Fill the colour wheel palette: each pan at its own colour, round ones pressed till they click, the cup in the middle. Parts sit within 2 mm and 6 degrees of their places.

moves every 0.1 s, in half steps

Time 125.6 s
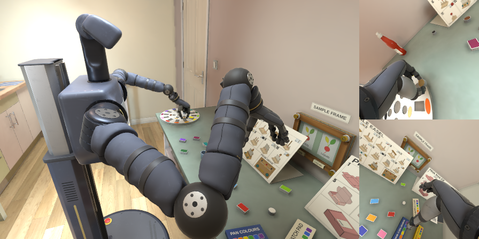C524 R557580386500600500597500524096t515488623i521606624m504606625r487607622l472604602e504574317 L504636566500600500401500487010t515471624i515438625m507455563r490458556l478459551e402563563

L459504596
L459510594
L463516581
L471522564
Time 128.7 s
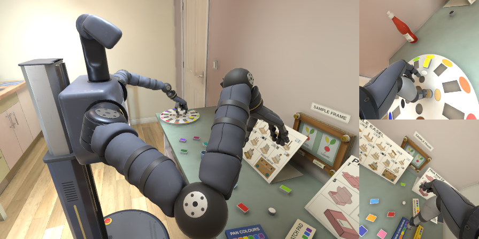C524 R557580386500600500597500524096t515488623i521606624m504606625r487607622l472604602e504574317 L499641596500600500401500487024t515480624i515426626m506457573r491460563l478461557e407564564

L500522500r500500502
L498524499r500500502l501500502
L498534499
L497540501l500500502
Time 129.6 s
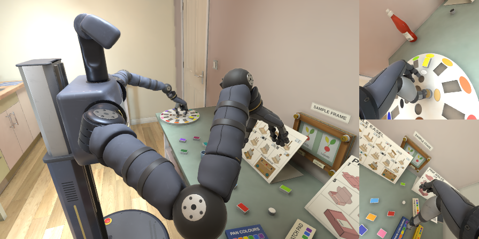C524 R557580385500600501597500524096t515488623i521606624m504606625r487607622l472604602e504574317 L499642596499600500401499486025t515481624i515425626m506457574r491460565l478461560e409565564

L498520499t500507502i500494500
L496500499t500508501
L497484497t500509501
L499470491501504496500t500508500
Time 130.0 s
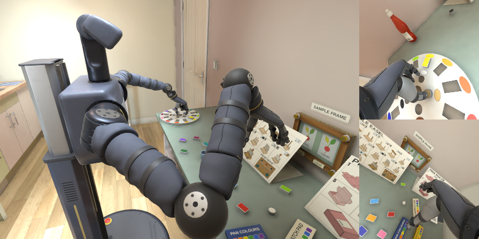C524 R557580386500600500597500524096t515488623i521606624m504606625r487607622l472604602e505574317 L499641596499600500401499487034t515487625i515420626m506457574r491460565l478461560e408565564

L505468470501510496500t500501499
L512482449501512498500t500498499
L521494427500512500500
L525498409500514500500
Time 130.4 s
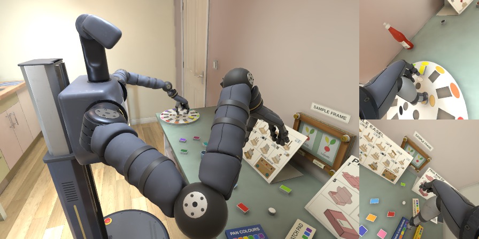C524 R557579386500600500597500524096t515488623i521606624m504606625r487607622l472604602e505574317 L501636586500600500400500495035t515488624i515420626m506457574r491460565l478461560e405564564

L528498402500514500500
L528498400498514499500
L529500398498514499500e518498504
L528500400500514500500e524498504
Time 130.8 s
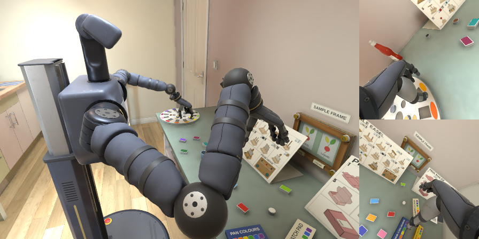C524 R557579386500600500597500524096t515488623i521606624m504606625r487607622l472604602e504573317 L507636564500600500400500505035t515488624i515420626m506457574r491460565l478461560e407564564

L528500400500514500500e530500505
L526502401500514500500e536504505
L528500400500514500500
L528500400500514500500
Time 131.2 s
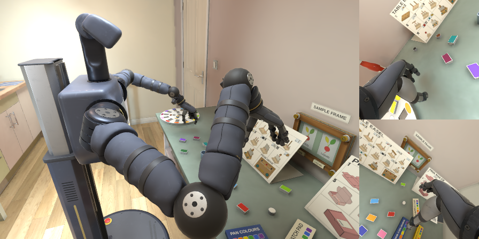C524 R557580386500600500597500524096t515488623i521606624m504606625r487607622l472604602e504573317 L513636543500600501401500516035t515488624i515420626m506457574r491460565l478461560e415564564

L526506399498514499500
L525510403498514499500
L523518417499514502500
L519522435500512500500
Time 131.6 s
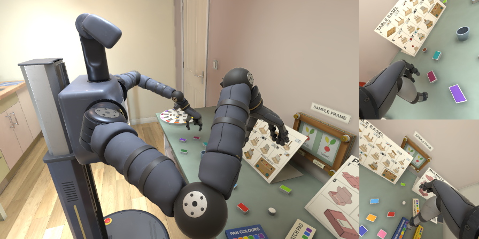C524 R557579386500600500597500524096t515488623i521606624m504606625r487607622l472604602e504573317 L518638522500600500403500526035t515488624i515420626m506457574r491460565l478461560e426567564

L512524456500508500500
L506520475500506500500
L505516491
L504512501e509498499
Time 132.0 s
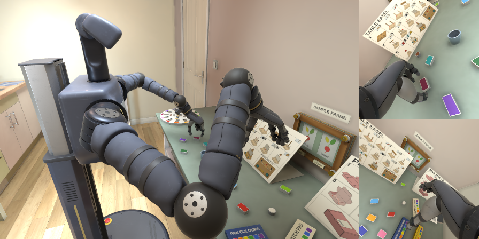C524 R557579386500600500597500524096t515488623i521606624m504606625r487607622l472604602e504573317 L520643516500600500405500531035t515488624i515420626m506457574r491460565l478461560e432569563

L503508503
hold
hold
hold
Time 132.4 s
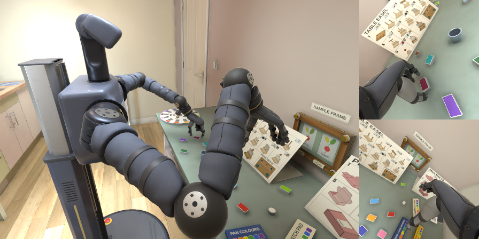C524 R557579386500600500597500524096t515488623i521606624m504606625r487607622l472604602e504573317 L520644516500600500405500530035t515488624i515420626m506457574r491460565l478461560e433569563

L500512500t500495500i500505500
L499524502
L500522500i500505500
L500512500500498500500t500496500i500506500
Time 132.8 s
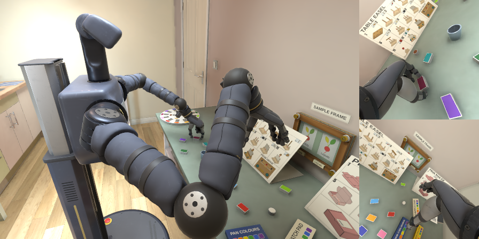C524 R557580386500600500597500524096t515488623i521606624m504606625r487607622l472604602e504573317 L521648516500600500405500530027t515483624i515425626m506457574r491460565l478461560e433570562

Lt500496500i500506500
Lt500496500i500506500
Lt500496500i500507500
Lt500497500i500505499
Lt501492498i501509497m500500498r499500499l501500498
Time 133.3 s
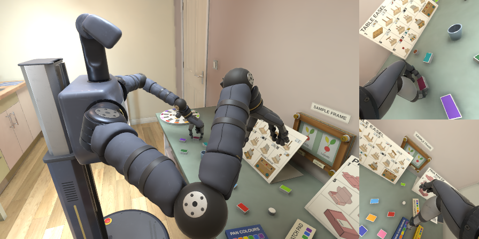C524 R557580386500600500597500524096t515488623i521606624m504606625r487607622l472604602e504573317 L521648516500600500405500530022t515480625i515430626m506457574r491460565l478461560e434570562

Lt501486497i501513496m500500497r500500497
Lt501484497i501514497m500500497r500500497l501500497
L499496502i502514497m500500497r500500497
L499482504m500500497r500500497l501500497
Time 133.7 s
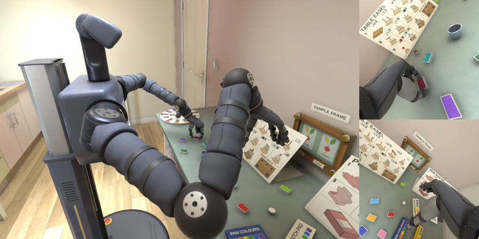C524 R557580386500600500597500524096t515488623i521606624m504606625r487607622l472604602e504573317 L520648516500600500405500530021t515479624i515431625m506457571r490460563l479461557e433570562

L495468509m500500497r500500497
L486458525500498500500m500500497r500500497l500500498
L474456542m500500497r500499497l500500498
L462464566500496500500
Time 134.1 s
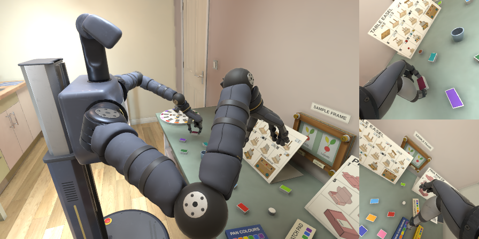C524 R557580386500600500597500524096t515488623i521606624m504606625r487607622l472604602e504573317 L518639522500600500404500529021t515479624i516431626m506457566r491460559l479461554e427567564

L452476583m500500497l500499498
L448484590500496500500m500499498r499499499
L448492590
L448498590500498500500
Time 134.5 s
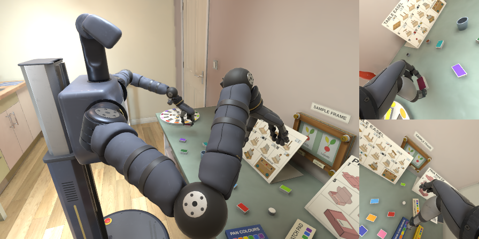C524 R557579386500600500597500524096t515488623i521606624m504606625r487607622l472604602e504573317 L507636540500600500403500526021t515479624i516431626m506456563r490459557l479460552e410564564

L448500590500496500500m500499499r500499499l500499499
L447500592
L447500592499498502500
L448500590499496502500
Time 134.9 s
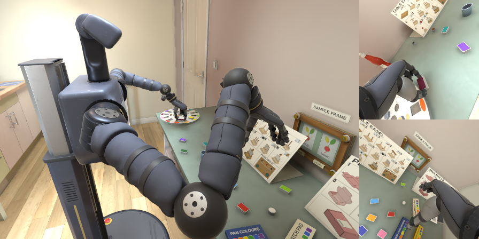C524 R557579386500600500597500524096t515488623i521606624m504606625r487607622l472604602e504573317 L496636560500600500403500524021t515479624i516431626m506455563r490458556l478459551e399562562

L450500591
L448500590502498501500
Re498500499 L448500590500496500500e479504493
L448502590500496500500
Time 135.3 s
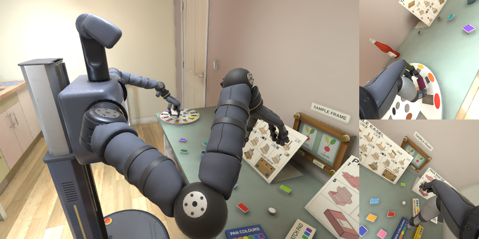C524 R557580386500600500597500524096t515488623i521606624m504606625r487607622l472604602e504573317 L486636577500600500402500522021t515479624i516431626m506455563r490458556l478459551e393561561

L450500591
L448506590502498501500
L451508587502496501500
L456516576
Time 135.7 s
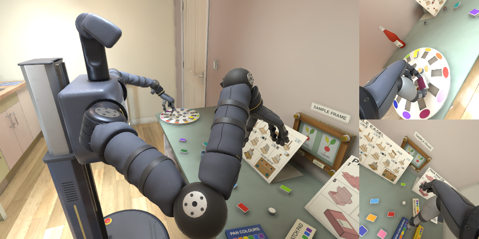C524 R557580386500600500597500524096t515488623i521606624m504606625r487607622l472604602e504573317 L474637599500600500402500519021t515479624i516431626m506455563r490458556l478459551e393562561

L466522560500496500500
L477522539
L486518523
L495510509
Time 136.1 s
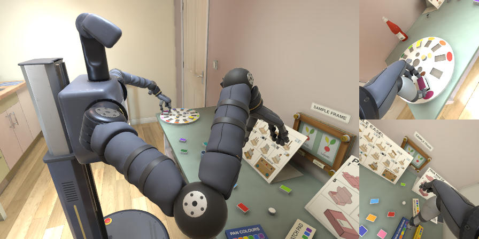C524 R557580386500600500597500524096t515488623i521606624m504606625r487607622l472604602e504573317 L469641609500600500401500517021t515479624i516431626m506455563r490458556l478459551e398562562

L499504502502500501500
hold
hold
L502502501500498500500
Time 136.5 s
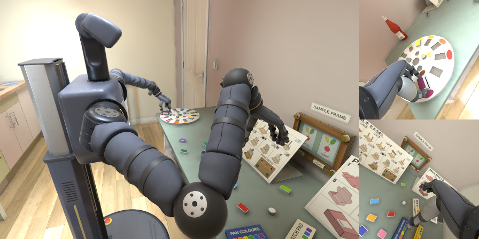C524 R557580386500600500597500524096t515488623i521606624m504606625r487607622l472604602e504573317 L469642609500600501401500517021t515479624i516431626m506455563r490458556l478459551e398562562

L503506499
L503510499
L500512500
L500510500
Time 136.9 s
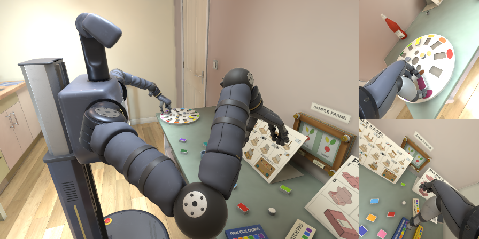C524 R557580386500600500597500524096t515488623i521606624m504606625r487607622l472604602e504573317 L469644609500600500401500516021t515479624i516431626m506455563r490458556l478459551e399563562

hold
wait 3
Lt501492499i500507499
Lt500499500i500500501
Lt500501500i500499500
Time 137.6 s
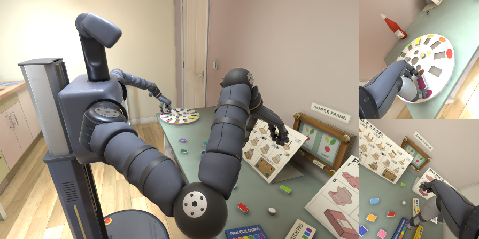C524 R557580386500600500597500524096t515488623i521606624m504606625r487607622l472604602e504573317 L469644609500600500401500516023t515480625i515430626m506455563r490458556l478459551e399563562

L500500500t500503500i501498500
L501486496t500504500i500496500
L505470491t500507500i500490500m500501503r500501502l500501501
L515464473t500505500m500501506l500501505
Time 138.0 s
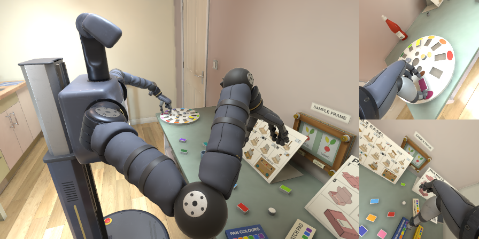C524 R557580386500600500597500524096t515488623i521606624m504606625r487607622l472604602e504573317 L470641608500600500401500516030t515485625i516425626m506455563r490458557l478459551e397562562

L525470454m500500506r500501506
L536480428m500500506r500501504
L544488409498502499500m500500505
L545494401m500501504r500500502l500500502
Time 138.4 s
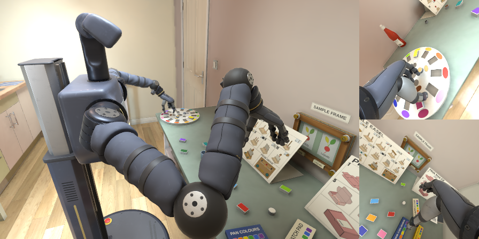C524 R557580386500600500597500524096t515488623i521606624m504606625r487607622l472604602e504573317 L475637597500600501401500516035t515487625i516419626m506456571r490460562l478460556e392561560

L543498398500502500500r500500502
L541498398500502500500i499500499r500500502e494500500
L540498397m500500501r500500502l501500501e502504501
L537500398498504499500r500500502l501500501
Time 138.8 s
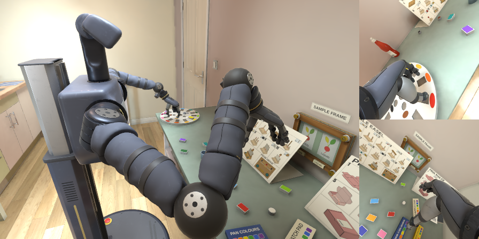C524 R557580386500600500597500524096t515488623i521606624m504606625r487607622l472604602e504574317 L485636572500600501402500518035t515488625i515419625m506457574r490460564l478460558e390561560

L535500398r500500502
L531500397500504500500l500501501
L529500396
L527500395498502499500
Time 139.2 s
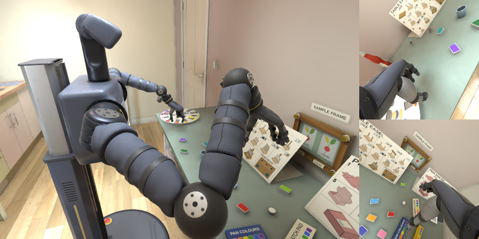C524 R557579386500600500597500524096t515488623i521606624m504606625r487607622l472604602e505574317 L492636550500600501402500521035t515488625i515419625m506457574r490460566l478461559e394561561

L526500395498504499500
L522500394500504500500
L519500395500504500500
L517500394500504500500
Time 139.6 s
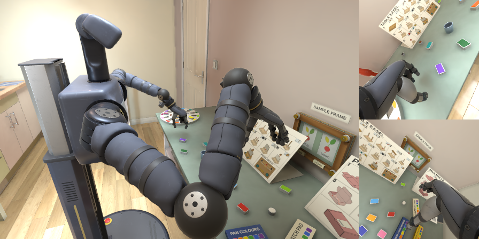C524 R557580386500600500597500524096t515488623i521606624m504606625r487607622l472604602e505574317 L497636527500600500403500524035t515488625i515419625m506457574r490460566l478461559e403563563

L514500393500504500500e566512511
L512500392500504500500
L512500392498506499500
L506506391497506501500
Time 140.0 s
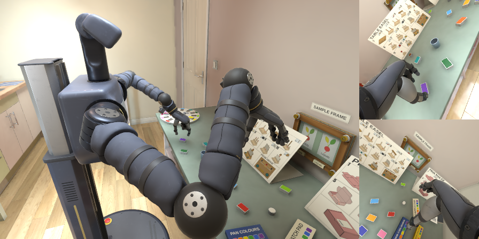C524 R557580386500600500597500524096t515488623i521606624m504606625r487607622l472604602e504574317 L499636504500600500404500528035t515488625i515419625m506457574r490460566l478461559e419567564

L505510392500506500500
L503518406500506500500e592532483
L501524427
L501522452500504500500
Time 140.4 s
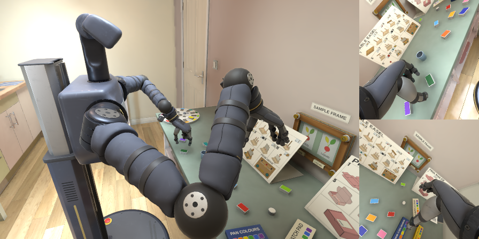C524 R557580385500600500597500524096t515488623i521606624m504606625r487607622l472604602e504574317 L500640484500600500405500531035t515488625i515419625m506457574r490460566l478461559e438574561

L500520473
L501516490
L504512499
L503506503
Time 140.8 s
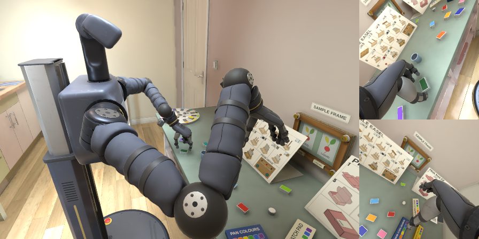C524 R557579386500600500597500524096t515488623i521606624m504606625r487607622l472604602e504574317 L500643480500600500405500533035t515488625i515419625m506457574r490460566l478461559e442577559

hold
hold
L500514500500498500500t500495500i500505500
L500526500500496500500
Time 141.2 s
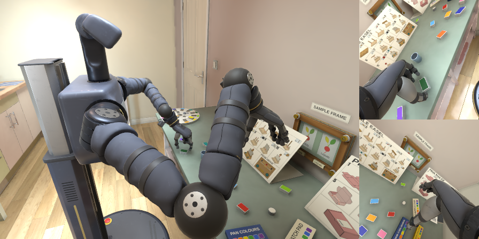C524 R557579386500600500597500524096t515488623i521606624m504606625r487607622l472604602e504574317 L500645480500600500405500532033t515487625i515420625m506457574r490460566l478461559e442578559

L500522500500496500500i500505500
L500510500t500496500i500505500
Lt500496500i500505500
Lt500496500i500504500
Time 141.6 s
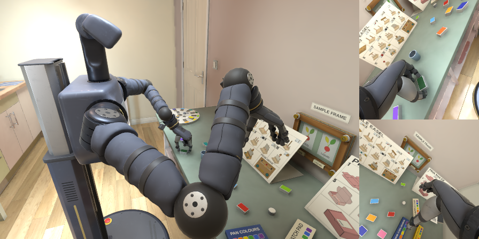C524 R557580386500600500597500524096t515488623i521606624m504606625r487607622l472604602e504574317 L500648480500600500405500530024t515481625i515427625m506457574r490460566l478461559e442580559

L500500500t500495500i500504500
Lt500495500i500505500
Lt500497499i500503499
L500498500t501492498i501508498m500500498r500500498l501500499
L501484504500498500500t501486497i502513497m500500497r500500497l501499497
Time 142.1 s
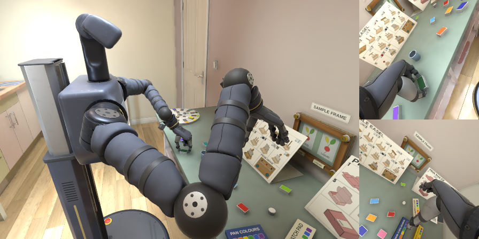C524 R557580386500600500597500524096t515488623i521606624m504606625r487607622l472604602e505574317 L500648480500600500405500530021t515479624i515429625m506457574r490460566l479461559e442579559

L501468511500496500500t501486497i502513497m500500497r500500497
L503458528500492500500t501486497i502514497m500500497r500500497l501500497
L506456552500488500500m500500497r500500497l500500498
L512464580500486500500m500500497r500500497l500500498
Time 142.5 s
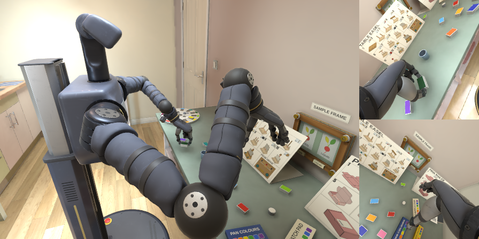C524 R557580386500600500597500524096t515488623i521606624m504606625r487607622l472604602e504574317 L502639489500600500403500524020t515478624i516429625m506457569r490460561l479460555e437574561

L514474599500486500500m500500497r500500497l500500498
L516484608500486500500
L515492610500486500500m500500497r500499497l500499498
L515496610500486500500
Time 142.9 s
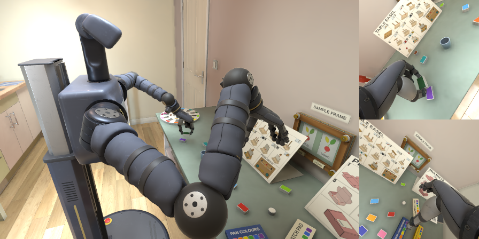C524 R557580386500600500597500524096t515488623i521606624m504606625r487607622l472604602e504574317 L505636512500600500401500513020t515478624i516429625m506456565r490460558l479460552e422568564

L516498608500486500500
L516500608501486498500m500499498r499499499l500499499
L515500610501486498500
L515500610500486500500
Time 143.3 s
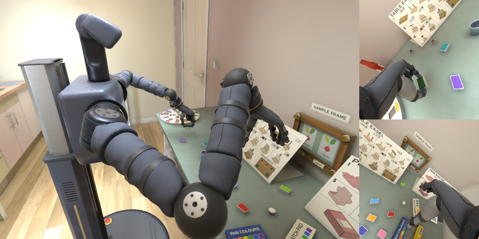C524 R557580386500600500597500524096t515488623i521606624m504606625r487607622l472604602e504574317 L509636535500600500400500503020t515478624i516429625m506456563r490459557l478459551e413565564

L516500608500486500500m500499499r500498499
L514500607502486501500
L514500607502484501500e501494503
L516498608500484500500e510496501
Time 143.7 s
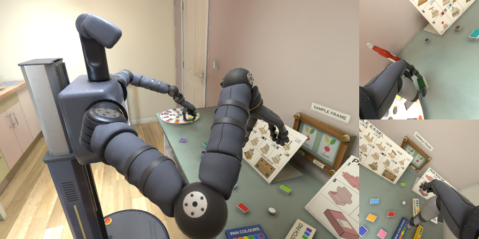C524 R557579386500600500597500524096t515488623i521606624m504606625r487607622l472604602e504574317 L512636558500600500400500492021t515478624i516429625m506455562r490457556l478458551e412565564

L516498608501486498500e516496503
L516500608503486499500
L516500608502486501500
L514500607500486500500
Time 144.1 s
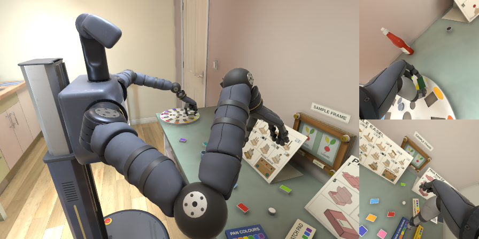C524 R557579386500600500597500524096t515488623i521606624m504606625r487607622l472604602e504574317 L515636579500600500401500483021t515478624i516429625m506455562r490457556l478458551e416564564

L516500608500486500500
L515504610502486501500
L514508605502486501500
L512516592503486499500
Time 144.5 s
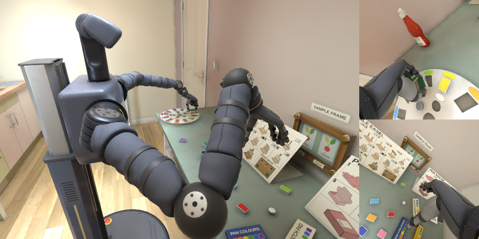C524 R557580386500600500597500524096t515488623i521606624m504606625r487607622l472604602e504574317 L519637604500600500404500472021t515478624i516429625m506455562r490457556l478458551e427567564

L510524573501486498500
L506524548500490500500
L503518528502494501500
L500510513
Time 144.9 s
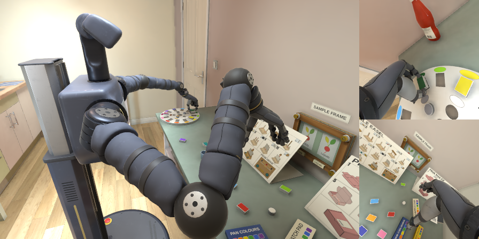C524 R557580386500600500597500524096t515488623i521606624m504606625r487607622l472604602e504574317 L521641614500600500406500466021t515478624i516429625m506455562r490457556l478458551e436572562

Lt502486497i501514497
hold
hold
L502502501500498500500
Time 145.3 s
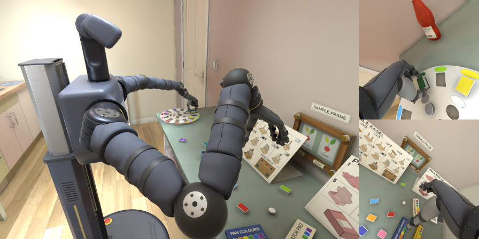C524 R557580386500600500597500524096t515488623i521606624m504606625r487607622l472604602e504574317 L521642614500600500406500466021t516478624i515429625m506455562r490457556l478458551e436572562

L503506499
L501512498500498500500
L498514499
L500510500
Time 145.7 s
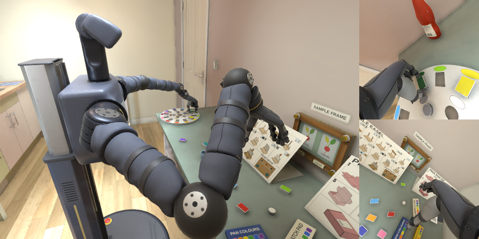C524 R557580386500600500597500524096t515488623i521606624m504606625r487607622l472604602e504574317 L521644614500600500407500464021t516477624i515429625m506455562r490457556l478458551e437573561

hold
hold
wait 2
Lt500493499i501507499
L500500500t500499500i500501500
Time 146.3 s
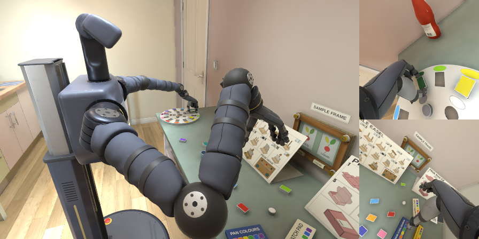C524 R557580386500600500597500524096t515488623i521606624m504606625r487607622l472604602e504574317 L521644614500600500407500464021t516478624i515429625m506455562r490457556l478458551e437573561

Lt500502500i500499500
L500498500t500503500i500497500
L501484498t500504500i500497500
L504468493i500497500
